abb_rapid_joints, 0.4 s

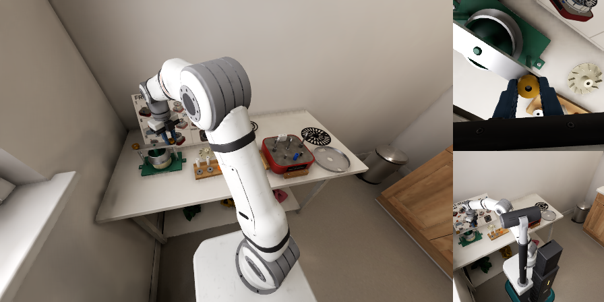R joints -27 25 89 0 66 -10, 556 252 154, 0 0 -100, 61 -80 0, 27. Torso joints 395. Base. Head -14 46. Camera 2 131 608, 68 -17 -72, -24 -97 0
MoveAbsJ [-26.9,24.9,89.0,0.0,66.0,-10.3], vmax, fine, tool0;
g_MoveTo 26.9;
Set_torso [395.1];
Set_base [0.0,0.0,0.0];
Set_head [-13.9,45.9];

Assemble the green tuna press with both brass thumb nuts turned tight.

MoveAbsJ [-26.9,25.1,88.7,0.0,66.1,45.7], vmax, fine, tool0;
g_MoveTo 18.0;
Set_base [-0.1,0.0,0.0];
